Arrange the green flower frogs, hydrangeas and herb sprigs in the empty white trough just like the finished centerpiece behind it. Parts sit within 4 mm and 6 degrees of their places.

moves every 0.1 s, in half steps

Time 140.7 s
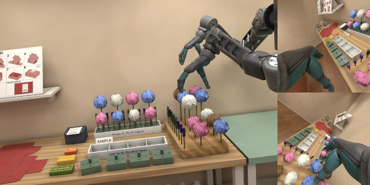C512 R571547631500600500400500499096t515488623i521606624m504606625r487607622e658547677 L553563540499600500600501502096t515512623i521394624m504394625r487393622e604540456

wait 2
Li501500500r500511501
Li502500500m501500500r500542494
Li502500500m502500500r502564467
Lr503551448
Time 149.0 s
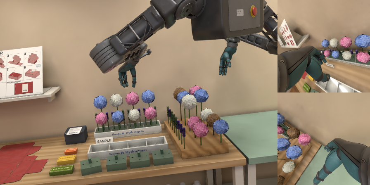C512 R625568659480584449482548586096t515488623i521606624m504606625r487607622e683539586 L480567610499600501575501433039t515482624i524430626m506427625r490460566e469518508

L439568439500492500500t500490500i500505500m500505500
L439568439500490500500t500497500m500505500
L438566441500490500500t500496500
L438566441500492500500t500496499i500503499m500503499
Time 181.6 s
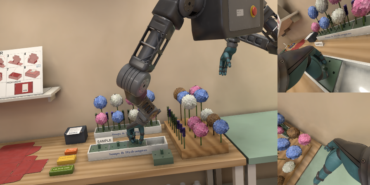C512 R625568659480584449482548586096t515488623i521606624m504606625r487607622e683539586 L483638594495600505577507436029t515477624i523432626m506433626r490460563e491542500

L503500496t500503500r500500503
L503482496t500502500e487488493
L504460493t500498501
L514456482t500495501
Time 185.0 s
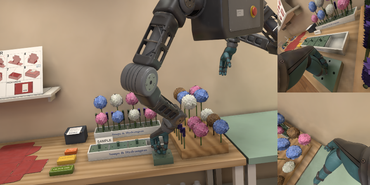C512 R625568659480584449482548586096t515488623i521606624m504606625r487607622e683540586 L512641560500600500579500438007t514467626i524446627m506445626r490460566e496538479

Lt502481493i498506496m500506496r500500497
L496500499t502479493i498507497m500507496
L496478501i498508497m499508496r500500497
L496452501i498509497r500500497e480480490
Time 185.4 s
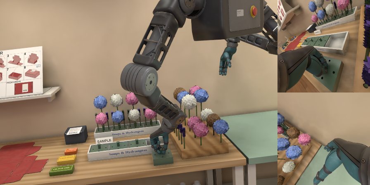C512 R625568659481584449482548586096t515488623i521606624m504606625r487607622e683540586 L512640560500600500579500438005t515465625i524445626m507444626r490460563e496538479

L499436506m499509495e476474489
L497436514t502483494i498510496r500500497
L497450526
L494468542r500499497
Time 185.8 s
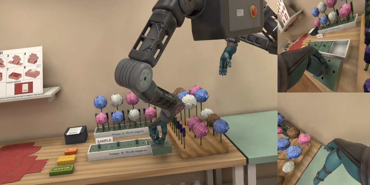C512 R625568659480584449482548586096t515488623i521606624m504606625r487607622e683540586 L511628563500600500579500438005t515464625i524445626m506444625r490460559e492534478

L491484566
L485492587
L484496601r500499499e505534568
L484496603e506532575
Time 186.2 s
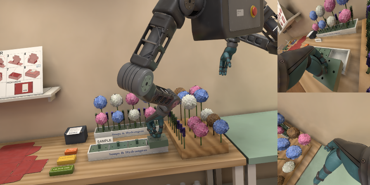C512 R625568659481584449482548586096t515488623i521606624m504606625r487607622e683540586 L509626577500600500579500438005t515464625i524445625m506444625r490459557e493540488

L486494591e507526567
L490496569r500499499e506518550
L495496538e502508529
L498496512
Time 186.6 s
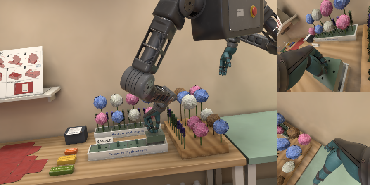C512 R625568659481584449482548586096t515488623i521606624m504606625r487607622e683540586 L507626595500600500579500438005t515464625i524445625m506444625r490457556e494544499

hold
hold
L502506498504506503500
L505516497505512503500
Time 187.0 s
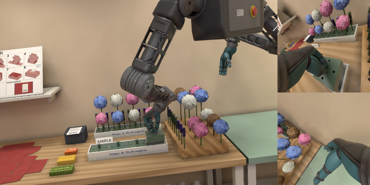C512 R625568659480584449482548586096t515488623i521606624m504606625r487607622e683539586 L507626595500600501578501438005t515464625i524445625m506445625r490457556e494544499

L505518495
L500512500
L499506504
L499502504
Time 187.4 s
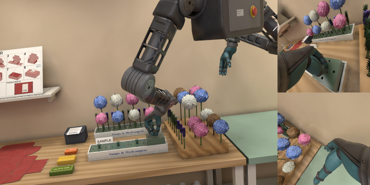C512 R625568659480584449482548586096t515488623i521606624m504606625r487607622e683539586 L507630594498600502575503434005t515464625i524445626m506445625r490457556e495544499

L499500506
L498500508
L500500508
L501500504
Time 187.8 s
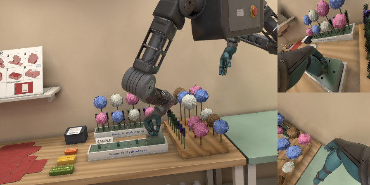C512 R625568659480584449482548586096t515488623i521606624m504606625r487607622e683540586 L507630595498600502575503434004t515464625i524445626m506444625r490457556e495545500

L500502500
L498506498
L501508496
L505504497
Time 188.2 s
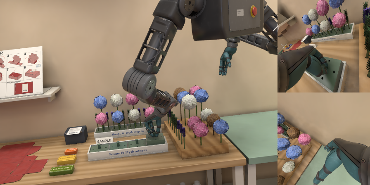C512 R625568659480584449482548586096t515488623i521606624m504606625r487607622e683539586 L507632595498600503575503434005t515465625i524445625m506445625r490457556e496545500

L508502500
L509502498
L509502498
L506502499500502500500
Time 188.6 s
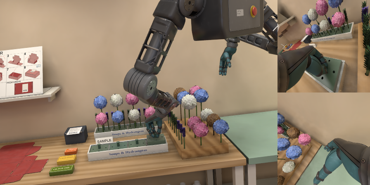C512 R625568659480584449482548586096t515488623i521606624m504606625r487607622e683540586 L508633595498600503575503434005t515464625i524445625m506445625r490457556e497546500

L504504501
L500508500
L500506500
hold
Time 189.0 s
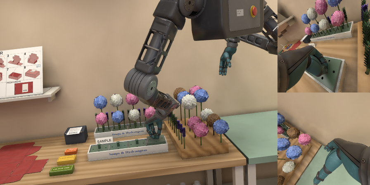C512 R625568659480584449482548586096t515488623i521606624m504606625r487607622e683540586 L508634594498600503575503434004t515464625i524445625m506445625r490457556e497546500

hold
hold
L500506500
L500514500t500483494i497510496m500509496
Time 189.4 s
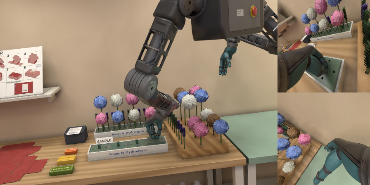C512 R625568659480584449482548586096t515488623i521606624m504606625r487607622e683539586 L508635594498600503575503434004t515464625i524445625m506445625r490457556e498546500

L500516500
L500514500
L500508500
hold
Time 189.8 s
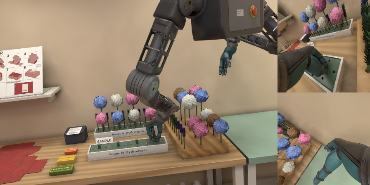C512 R625568659480584449482548586096t515488623i521606624m504606625r487607622e683539586 L508638594498600503575503434005t515464625i524445625m506445625r490457556e499547501

Lm500508497
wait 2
L500504500t500491497i499505498m500504498
Lt500499500i500501500m500500499
Lt500502500i500497500m500498500
Lt500504500i500495500m500496500
Lt500510500i500489500m500489500r500501502
